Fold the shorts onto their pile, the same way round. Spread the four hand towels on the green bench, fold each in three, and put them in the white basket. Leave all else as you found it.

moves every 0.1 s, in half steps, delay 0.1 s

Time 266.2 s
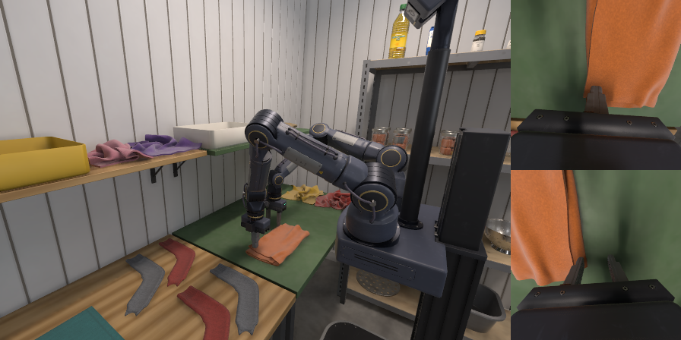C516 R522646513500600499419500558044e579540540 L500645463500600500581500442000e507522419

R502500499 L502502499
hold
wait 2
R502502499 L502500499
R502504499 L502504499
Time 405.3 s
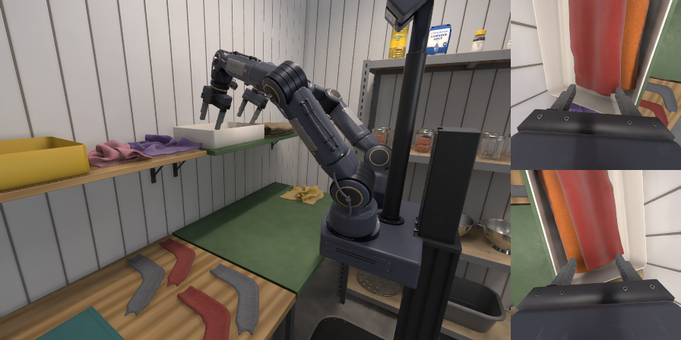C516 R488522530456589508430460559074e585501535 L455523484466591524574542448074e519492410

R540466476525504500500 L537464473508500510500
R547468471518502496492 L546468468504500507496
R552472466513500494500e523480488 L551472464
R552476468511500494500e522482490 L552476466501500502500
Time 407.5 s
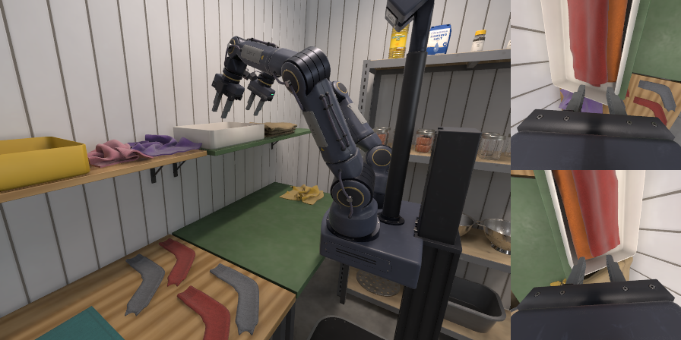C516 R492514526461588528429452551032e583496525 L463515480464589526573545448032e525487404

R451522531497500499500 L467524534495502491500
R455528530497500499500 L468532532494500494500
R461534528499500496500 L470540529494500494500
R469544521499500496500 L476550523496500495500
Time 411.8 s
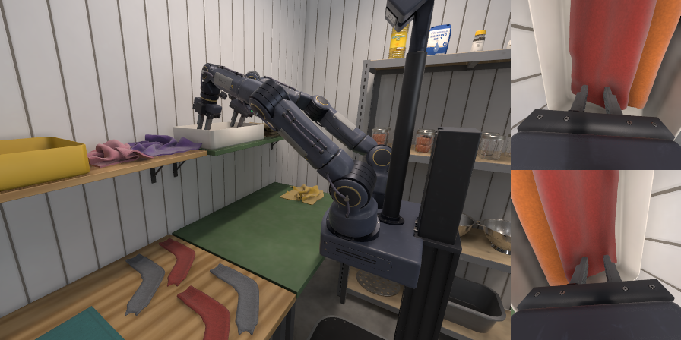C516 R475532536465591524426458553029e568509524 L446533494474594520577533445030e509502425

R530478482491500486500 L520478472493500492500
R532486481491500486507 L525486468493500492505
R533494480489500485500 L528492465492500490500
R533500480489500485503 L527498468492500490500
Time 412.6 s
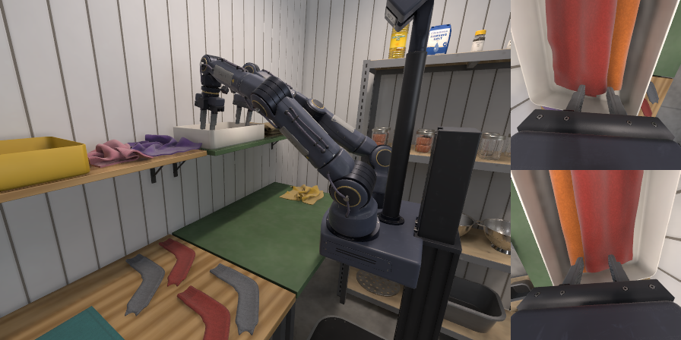C516 R485529530484598511420480557046e560512510 L453530483485598511580518443040e511499422

Re497504497 L504498501
R504500501498500501500
R506500498
hold
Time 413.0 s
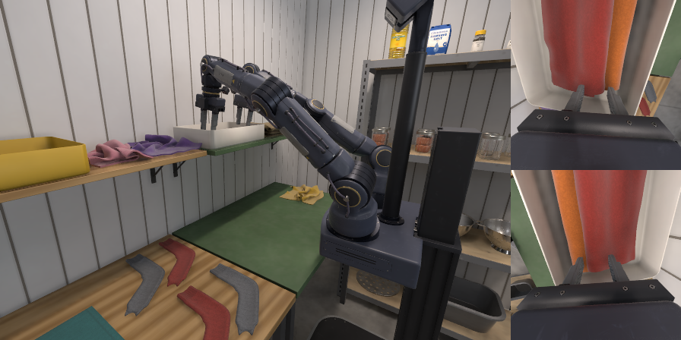C516 R485529530484598511420480557046e560513509 L453530483486598510580517443043e511500423

hold
hold
hold
R504504501e506494519 L507502502501500502497
R504508501502500499496e517490537 L510506505
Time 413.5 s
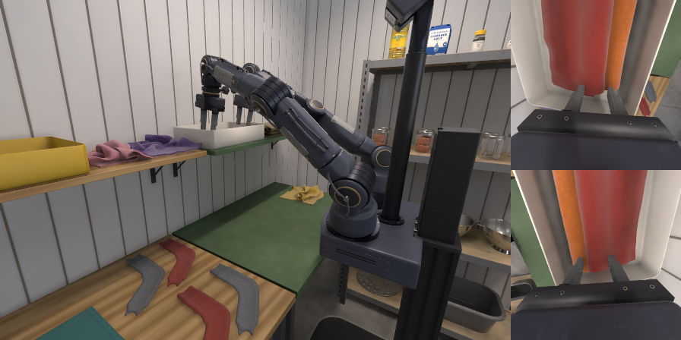C516 R485529530484598511420481557046e561512510 L453530483486598510580517443043e511500422

R508512504e527490550 L511510509503500501500
R509516501503500501494e528490552 L512512511503500501500
R511520502e526492546 L513516508
R509520501e517500532 L512518504
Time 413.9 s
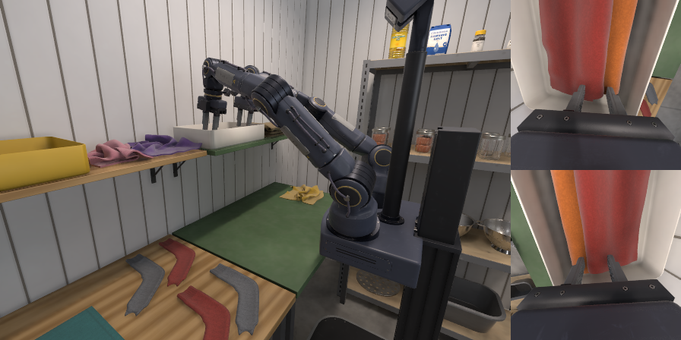C516 R486532530484598513420480557040e566510521 L455533485485598511580519443040e512498420

R507516502e511502521 L508516504
R504512501 L505512503
R504504499 L505506503500500500497
R504502499
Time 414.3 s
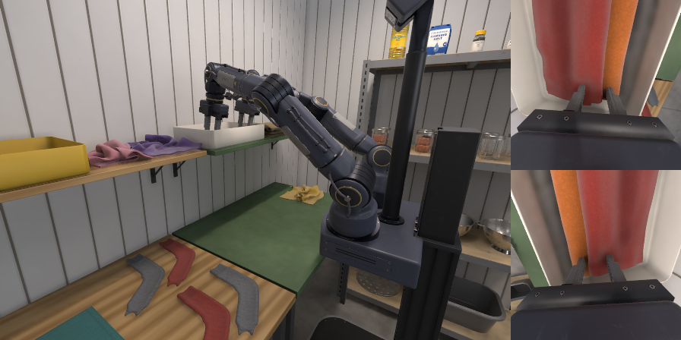C516 R486535531484598512420480557040e568510524 L456536486485598511580519443040e512498419

hold
hold
hold
hold
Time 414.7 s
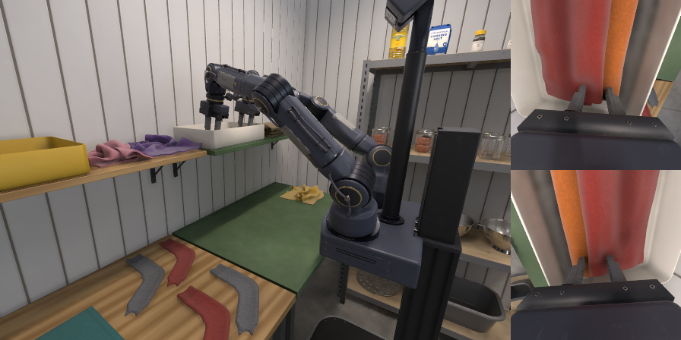C516 R486536531484598512420480557040e568510524 L456536486485598511580519443037e512498419

hold
hold
L504500499
R504500501
R504502501 L502500499
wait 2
L504500499
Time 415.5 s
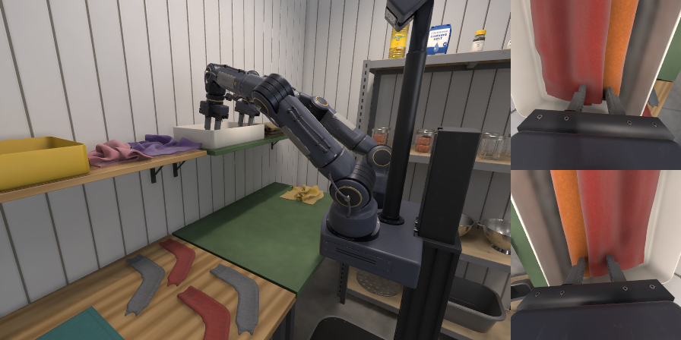C516 R487536531484598512420480557040e568510525 L456536486485598511580519443037e512498419

hold
L504500501
R502502499
hold
L502500499
R504498501
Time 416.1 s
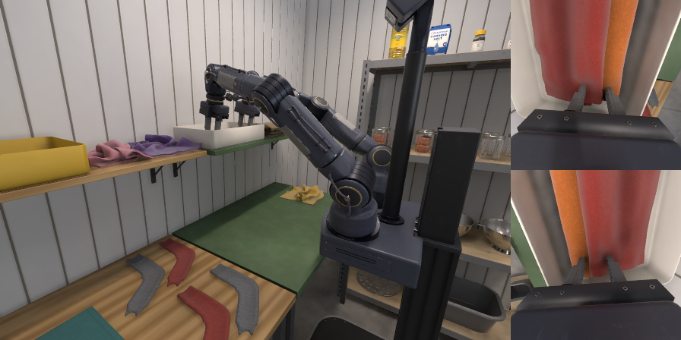C516 R486536531484598512420480557040e568510524 L456537486485598511580519443037e512498419

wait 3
R501500502501500504495 L503500501501500502495
R499500503502500506490 L501500502502500506491
R499500503502500506500 L499500503504500505500
R499500503502500506485 L497500503504500505486
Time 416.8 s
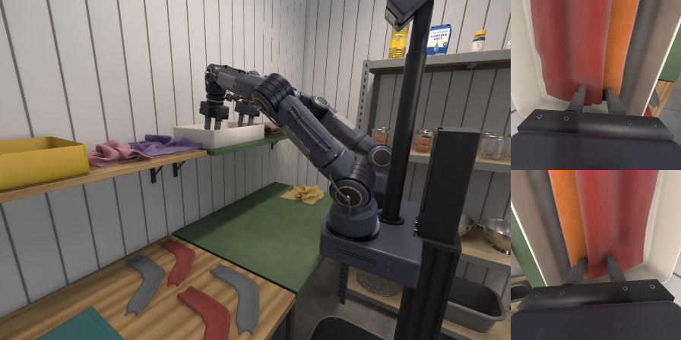C516 R486536531482597513421478556040e569509526 L456537486483598512580521443037e512498418

R499500503502500506500 L497500503504500505500
R499498504504500505493 L499498503504500505494
R499498503504500505500 L499498503504500505500
R497498503504500505494 L499500503504500505495
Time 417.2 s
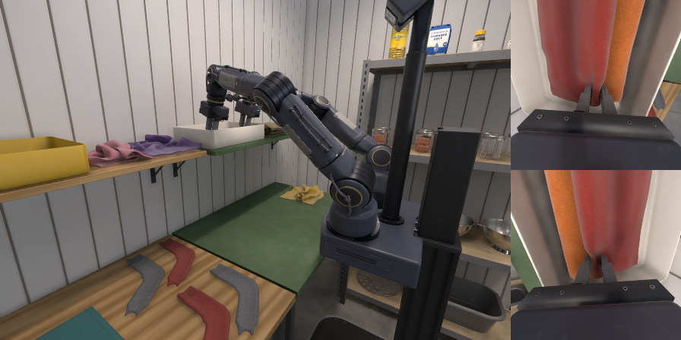C516 R485536532478596515421474556019e571508527 L455537487480597515579525444018e512497417

R497498503 L499498503504500505500
R497500505503500503494 L499498503504500505495
R497500503504500505500 L497498503504500505500
R499500503504500505493 L497500503502500506494
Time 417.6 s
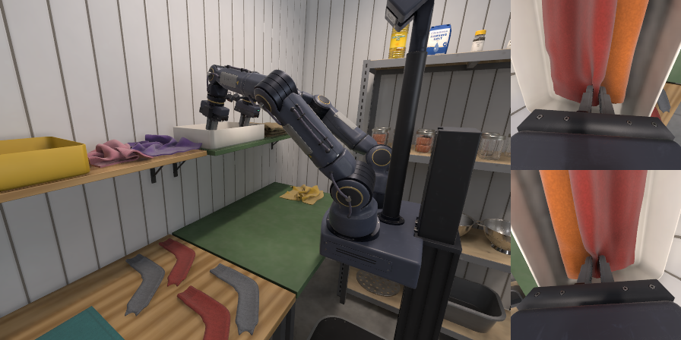C516 R484536532475595518422470555013e572508528 L454536488476595518578530445012e513496415

R501500502502500506500 L499500503502500506494
R501500502502500506495 L501500502504500505500
R501498502504500505495 L503498501504500505500
R501500502504500505495 L502500499504500505500
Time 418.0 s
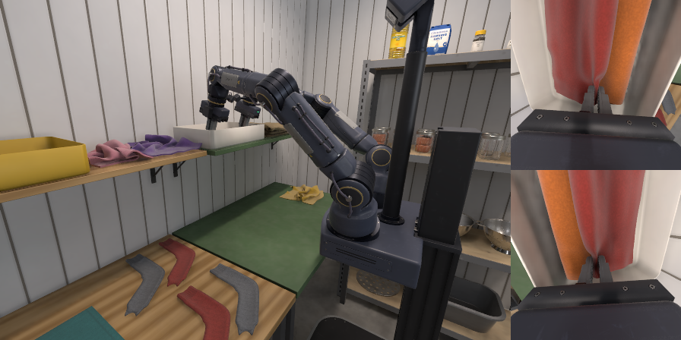C516 R483536533472594519423466555011e573507529 L453536488473594519577534445006e514496414

hold
hold
hold
hold
hold
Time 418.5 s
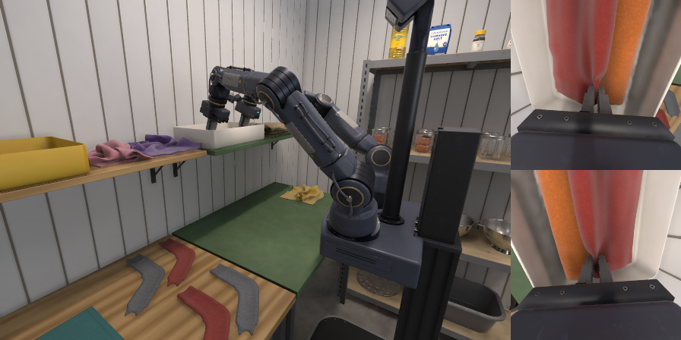C516 R483536533470593520424464554011e574506530 L453537488471593521576536446006e515495412

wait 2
R504492499503500501500 L503490501501500502500
R504482499504500505500 L503478501504500505500
R506468498507500508500 L501466502507500508500
R506460500508500512500 L499458503508500512500
R504454499511500513500 L499450503509500514490
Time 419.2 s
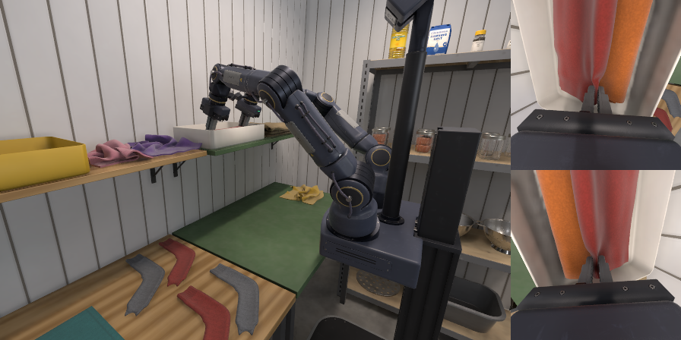C516 R483533533468592523425461553010e576505530 L453533488468592523575539447006e516494411

R501452502511500515500 L497450503510500516500
R495452504513500519500 L494450506513498519500
R494452508516500522500 L492452507516498522500
R492452509517500524500 L492450507517500524500
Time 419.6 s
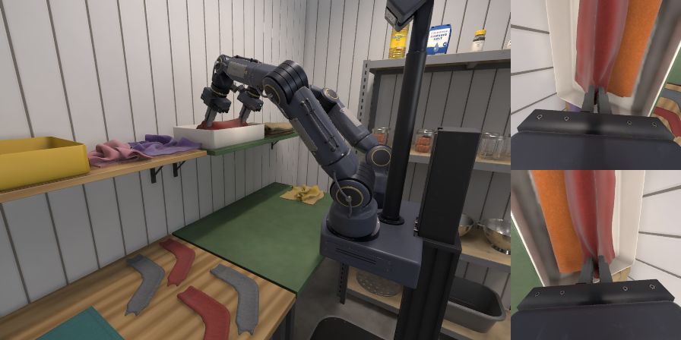C516 R483523533458586530430448550010e580500529 L451523489458586529570551450005e519491409

R491450510517500524500e518488502 L492450507517500524500
R490450508516500522500e516492503 L492450507517500524500
R492452507516500522500 L490450508517500524500
R496458506513500521500 L494460506515500518500
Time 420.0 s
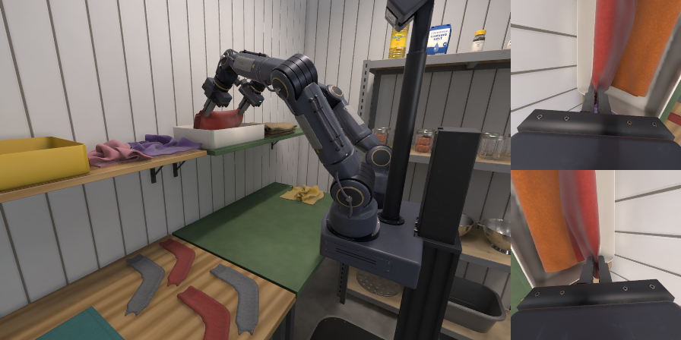C516 R480514535445574539440433543008e584497529 L449513491445574539560567457005e524488405

R497468505510500516500 L497470505511500515500
R499484503505500509500 L499484503
R500494500503500503500 L500492500
R502498499
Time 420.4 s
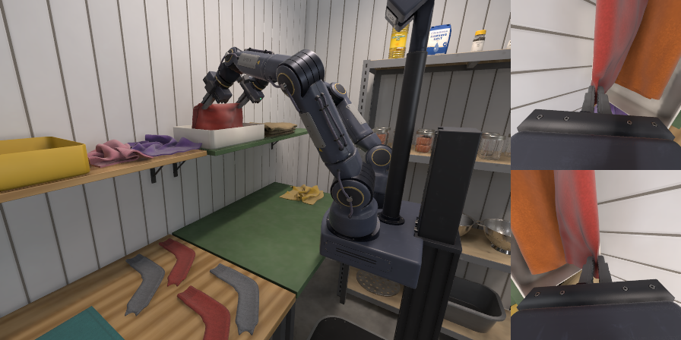C516 R479507536438565544448424538008e587495529 L448507492438565544553576463005e527487402

hold
hold
hold
hold
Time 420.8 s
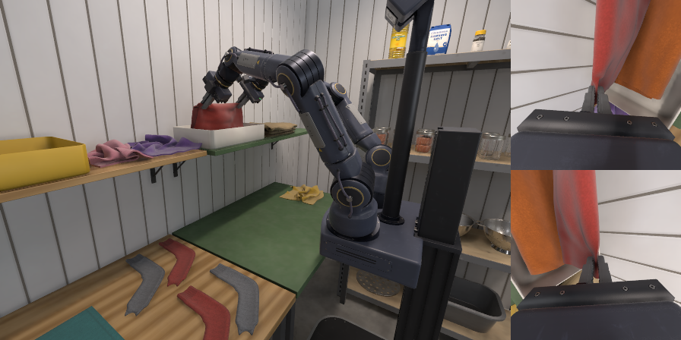C516 R479507536438564545448423537008e587495529 L448507492438565544553576463005e527487402

hold
hold
hold
L502498499501500502500
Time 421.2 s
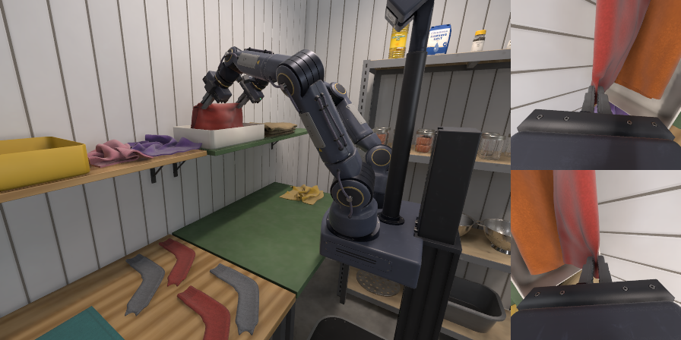C516 R479507536438564545448423537008e587495529 L448507492438565544553576463005e527487402

R497496503501500502500 L497496503501500504500
R490494508503500503500 L489494506504500505500
R482492510504500507500 L482492510504500507500
R477492514505500509500 L477492512504500507500
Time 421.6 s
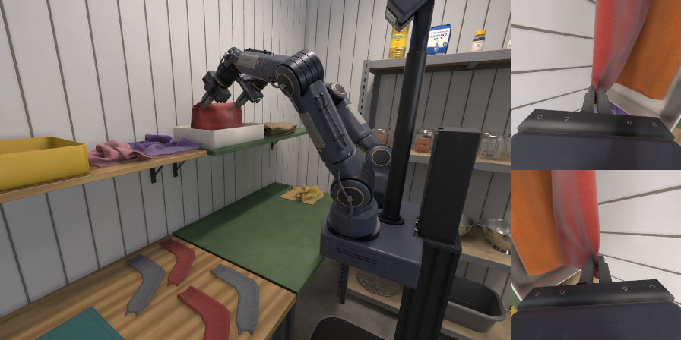C516 R477507537437563545448422536008e586496528 L446507493436563545551578464005e526487403

R473492515505500509500 L474492517505502509500
R474494517505500509500 L474494517508502510500
R474496517505500509500 L474496517507500508500
R477498518504500507500 L477498518504500507500
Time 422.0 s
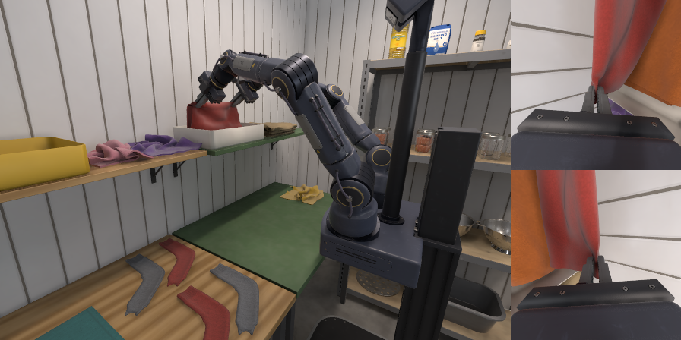C516 R471506540433558547453418534008e583498528 L440506496433557548546582467005e523489406

R477502518504500505500 L477500520504500505500
R479504518504500505500 L479506518504500505500
R486514513 L485514511
R494522506 L494522506
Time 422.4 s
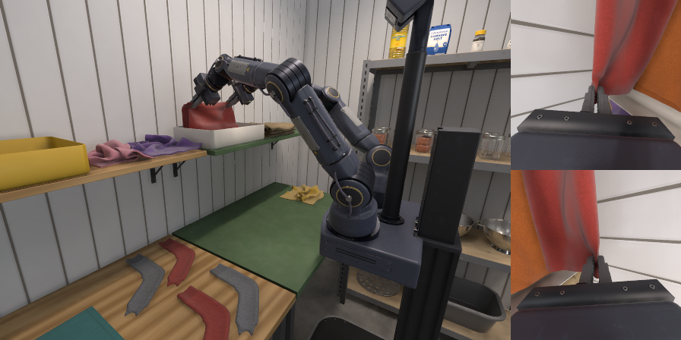C516 R466506544432555548456416532008e580500527 L435506500432554549544584468005e520491409

R503528501499500496500 L501526502497500499500e488510502
R508530497496500493500 L508530497494500496500
R515528493493500492500 L514528491493500492500
R521526487493500492500 L521524487494500489500
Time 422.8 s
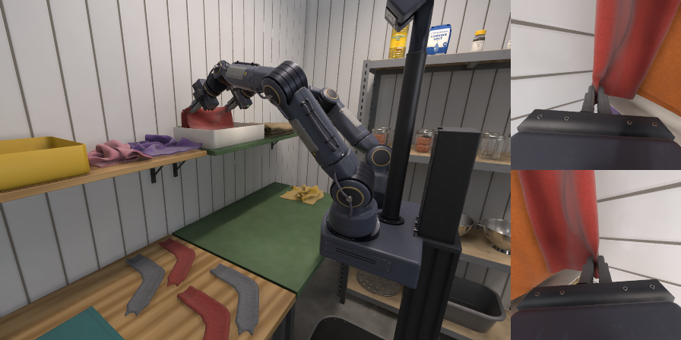C516 R465512544433557548454418533008e579501528 L434512501432556548545583467005e518492409

R527522485492500490500e501504508 L526522483492500488500
R526520483492500488500e498506507 L528522482492500488500
R526520483492500488500 L527520485492500488500
R528520482492500488500 L526518483492500488500
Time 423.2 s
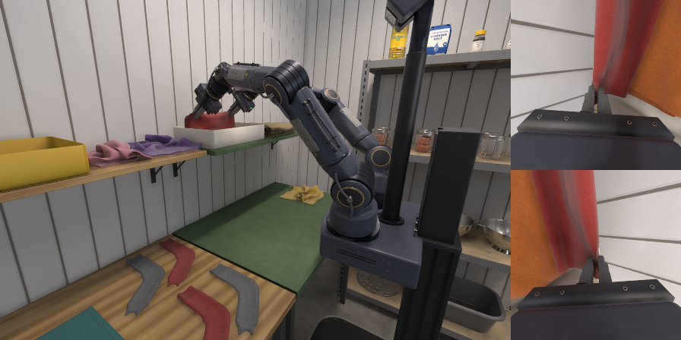C516 R470517542437564545448423537008e581501530 L438517497437563545552577463005e519492407

R528518484492500488500 L528518482490500489500
R528518482492500488500 L528518482490500489500
R528520482491500486500 L528518482491500486500
R528520482489500487500 L528518482491500486500
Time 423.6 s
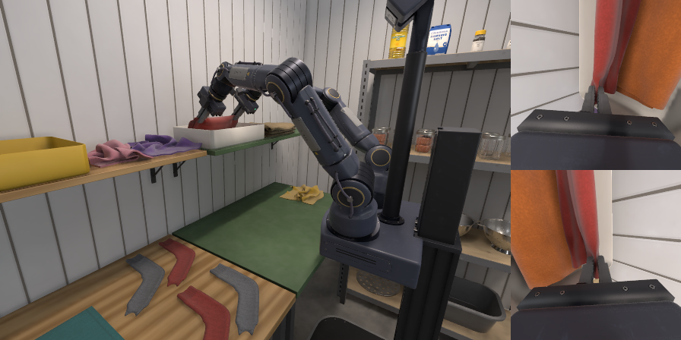C516 R475521538443571541442430541008e582500531 L443522494443571541558570458005e521491406

R528520482490500489500 L527520480491500486500
R528518482492500488500 L528520482492500488500
R528518482491500486500 L528520482492500488500
R528518482491502486500 L528518482490500489500
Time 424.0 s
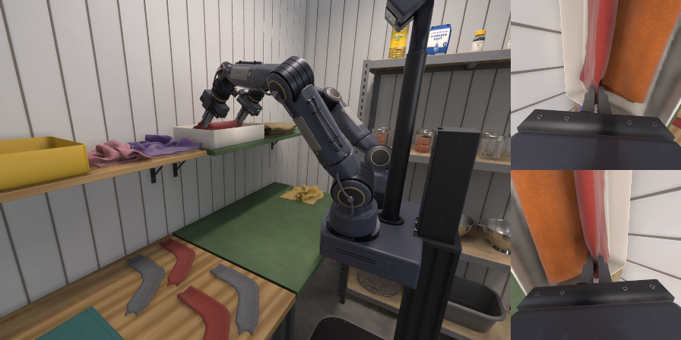C516 R480526534449579536436438545008e583500531 L448526490450578536564562454005e521490404

R528520482492502488500 L528520482489500487500
R526520483492500488500 L528518482491500486500
R528520482491500486500 L528518482492500488500
R528520482489500487500 L526518483492500488500
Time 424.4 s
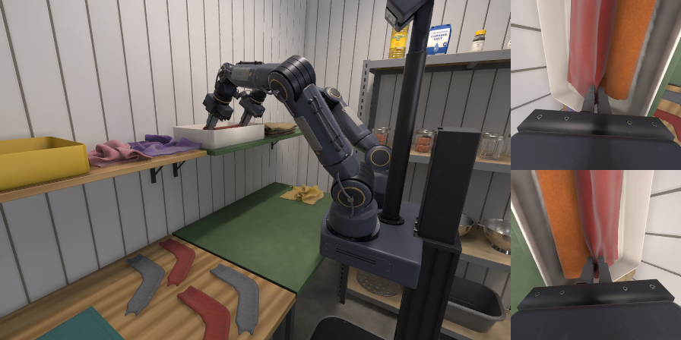C516 R485531530458585530431448550008e584500532 L454531486458585530570552450005e522489403

R525514485492500490500 L523516486492500488500
R518510492493500492500e496508508 L518512490493500492500
Re494508506 L511506494496500495500
hold
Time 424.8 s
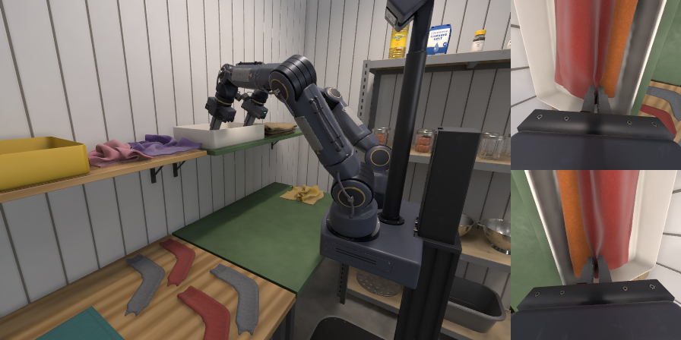C516 R489533528463589526427455552008e584500533 L458534484463589526573545448005e522489403

hold
R504500499 L504498499
R502498499 L502496499
R495488504503500503500 L495486504502500506500
R489476510508500510500 L487474511506500511500
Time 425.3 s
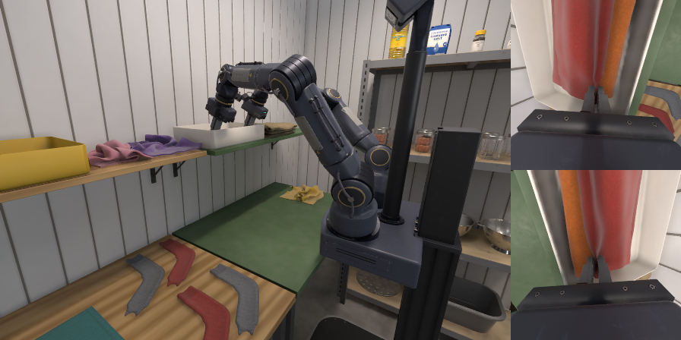C516 R489534528464590526427456552008e584501533 L458534484464590526573544448005e522489403

R480460515511500515500 L480458517511500515500
R475448519515498518500 L475446521513500519500
R470440523516498522500 L470438523516500522500
R472438522517500524500 L470440523516500522500
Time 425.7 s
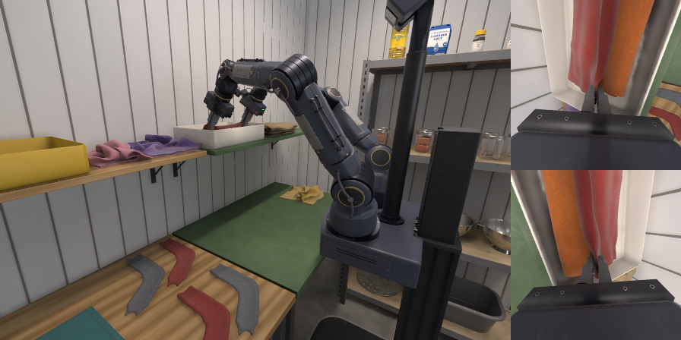C516 R485527531456584532431446548008e584499531 L453526487455584531568555451005e523489404

R475438519516500522500 L473438520517500524500
R479434518516500522500 L480434517517500524500
R487432511515500520500e504494492 L489432510515500520500e504498494
R496430506513500519500e506492492 L496430506513500519500
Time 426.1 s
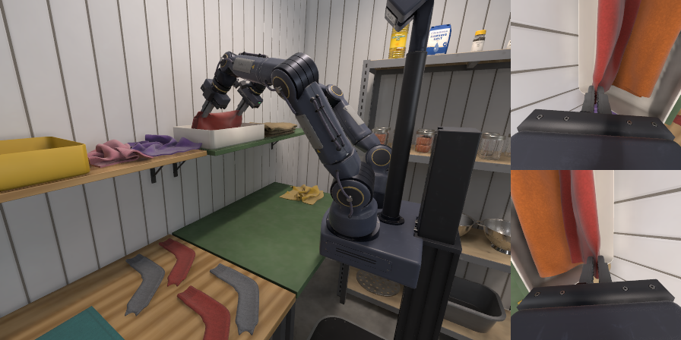C516 R478512535442570541442429540008e584497528 L447512491442570541557571459005e524488404

R499430503512500517500e507490489 L496428501512500517500
R501430502511500515500e506490485 L501428502511500515500
R504432499509500514500e502492482 L504432499509500514500
R509432495508500510500e502492480 L509432495508500512500
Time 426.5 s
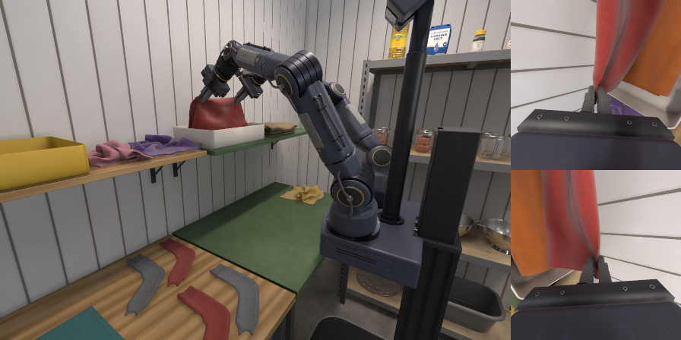C516 R477498536435560546451420534008e585494525 L446498492435560546549580465005e526487403

R520438489504500507500 L520438489
R530442482504500505500 L530442482504500505500
R540456476 L540456474
R546466468 L546466468500498500500
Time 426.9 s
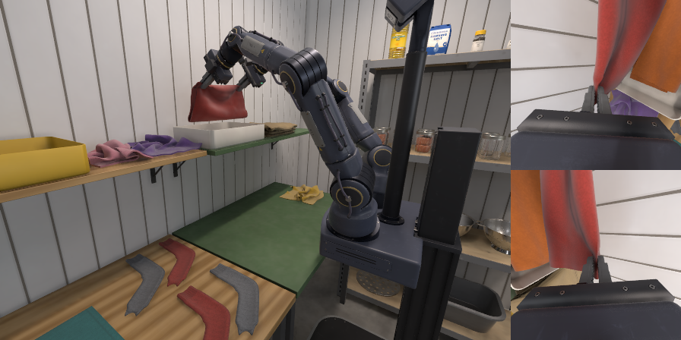C516 R481486533432556548454417532008e588491522 L450486489432555548545584468005e531485400

R551476464500502500500 L551478464
R553486463497500499500 L554486465497500497500
R545494470497500497500 L545492470
R533496480 L533496480
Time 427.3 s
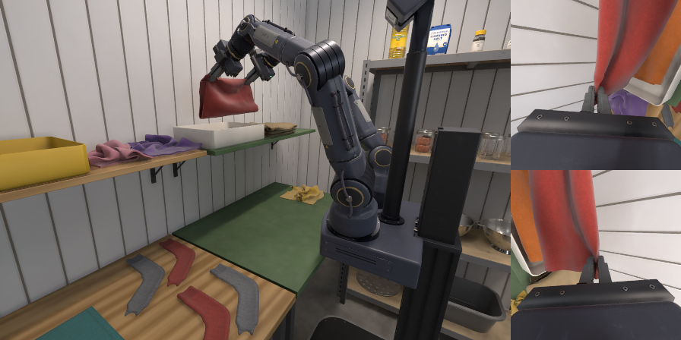C516 R490482527433556548454417532008e594488521 L459482483432556547546583467005e537482396

R518498490 L518498490
hold
L502498499
L504498499500500500500
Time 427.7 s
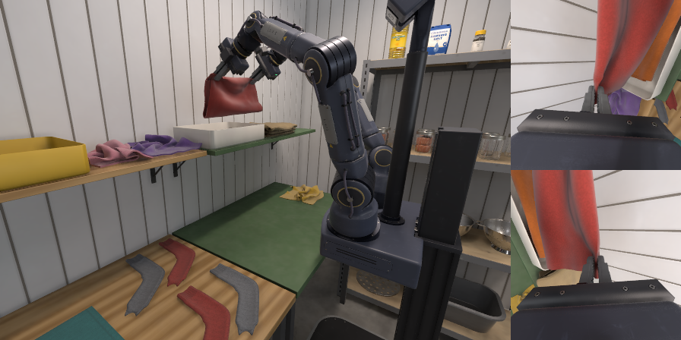C516 R494482524434557548453418533008e597486521 L463481480433557547546582467005e541482393

R504498499 L504498499
hold
hold
B494500500
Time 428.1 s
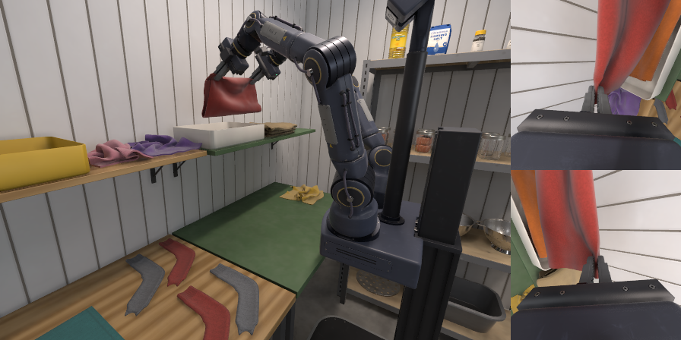C516 R494482524434558548453418533008e597486521 L463481480433557547547582467005e541482393

B481500500
B468500500
B464500501
B474500501
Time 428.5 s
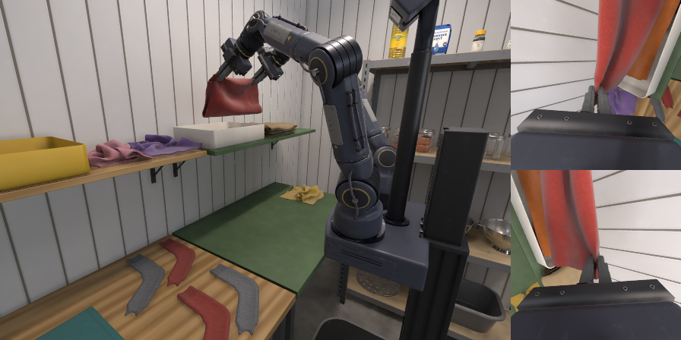C516 R499482521434558548453418533008e603486517 L468482477433558547547582466005e547481389

hold
hold
hold
hold
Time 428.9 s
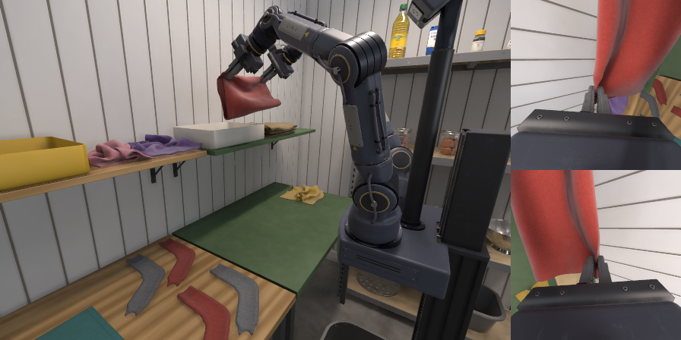C516 R505482516433558548453418533008e607487513 L474481472433557547547582467005e552482385

hold
hold
hold
hold
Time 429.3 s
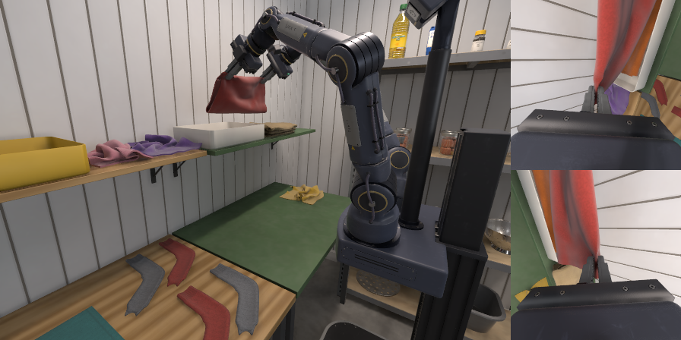C516 R505481516433557548453418533008e607486513 L474481472433557547547582467005e552482385

hold
hold
hold
hold
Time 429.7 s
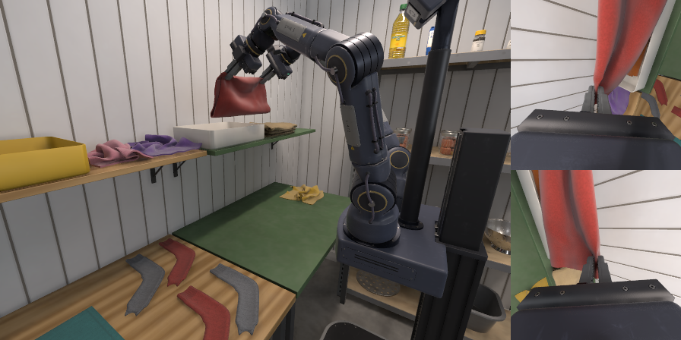C516 R505482516433558548453418533008e607486513 L474481472433557547547582467005e552482385

hold
hold
hold
hold
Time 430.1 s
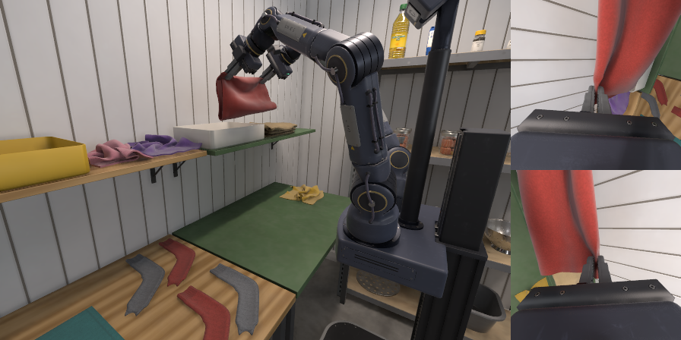C516 R505482516433557548453418533008e607486513 L474481472433557547547582467005e552482385

hold
hold
hold
hold
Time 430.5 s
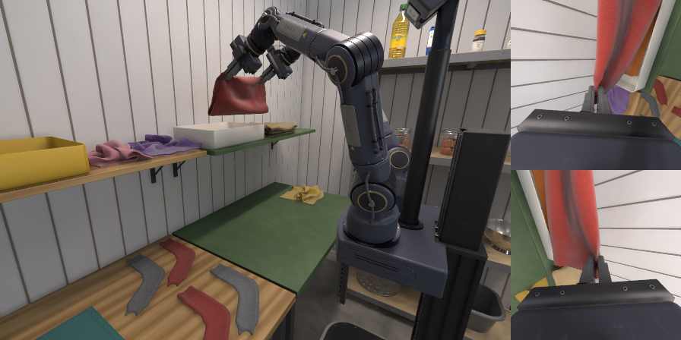C516 R505482516433557548453418533008e607486513 L474481472433557547547582467005e552482385

hold
hold
hold
hold
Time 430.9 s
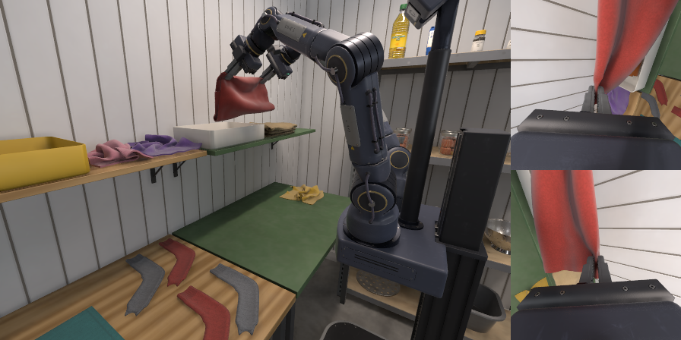C516 R505482516433557548453418533008e607486513 L474481472433557547547582467005e552482385

hold
hold
hold
hold
